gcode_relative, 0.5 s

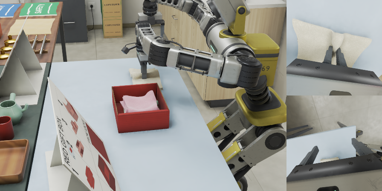R 327 -399 113, -1 0 -100, -99 -10 1, 108. L 373 -161 22, 0 0 -100, 10 -100 0, 14. Base. Camera 467 1355 739, -5 -88 -48, -100 6 -1

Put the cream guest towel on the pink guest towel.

T2 G91 G1 X0.8 Y1.1 Z48.3 A0.2 B-0.3 C0.4 S8.9
